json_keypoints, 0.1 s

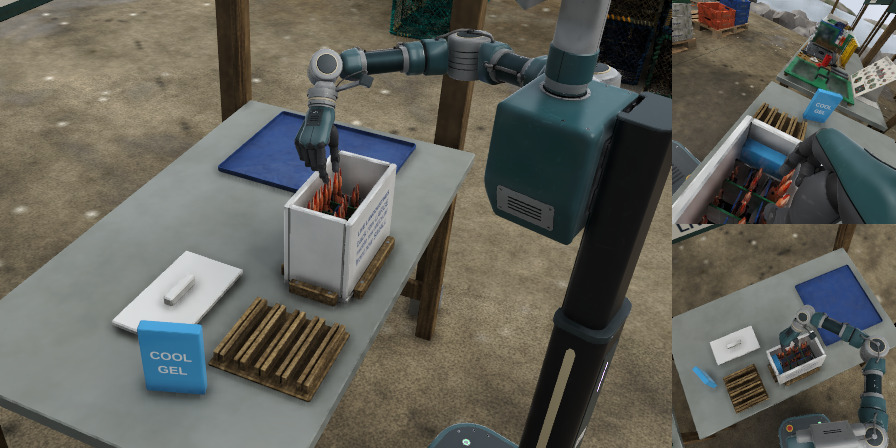R 498 39 249, -27 -6 -96, -26 96 1, 21, tips 15 21 125, 15 71 126, 6 44 74, -10 40 66, -22 39 59. Base. Camera -326 1082 1063, 50 -65 -58, -77 -63 4
{"arm": {"points": [530.6, 45.9, 364.6, 503.6, 18.9, 248.9, 492.7, 58.7, 249.6], "thumb": [15.2, 21.1, 124.6], "index": [15.4, 71.0, 125.7], "middle": [5.9, 43.7, 73.8], "ring": [-10.4, 39.9, 65.8], "little": [-21.7, 38.9, 59.0]}, "base": [0.0, 0.0, 0.000]}

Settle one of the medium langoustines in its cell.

{"arm": {"points": [528.6, 41.1, 364.6, 503.5, 15.2, 248.5, 493.0, 53.3, 249.0], "thumb": [15.1, 21.5, 124.8], "index": [14.4, 71.0, 125.7], "middle": [5.7, 44.1, 74.4], "ring": [-10.7, 40.0, 66.3], "little": [-20.7, 38.9, 60.0]}, "base": [0.0, 0.1, 0.000]}
